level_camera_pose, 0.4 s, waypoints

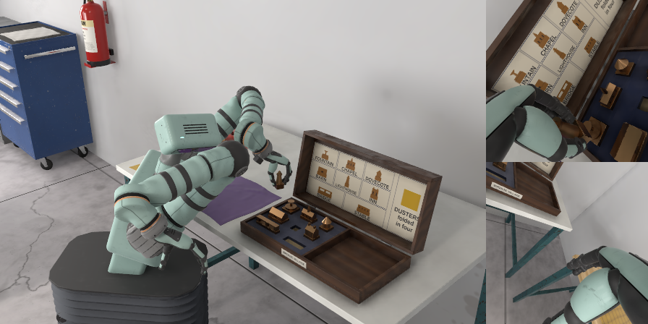R -160 768 1038, 0 100 0, 100 0 -10, 81, tips 13 -10 103, 18 89 104, 3 90 105. L 95 801 1516, -1 100 1, -94 0 -34, 20, tips 13 -23 105, 17 -55 105, 3 -55 105. Base. Camera 953, -1 43 90, 100 3 0
R460692510500600500600500490081t500500500i500500500m500500500 L524700629499600501406500466020t500500500i500500500m500500500 B500500500

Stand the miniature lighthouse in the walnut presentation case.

R460692509500600500600500490081 L534709610499600500420499440005t502483494i500512496m500504498
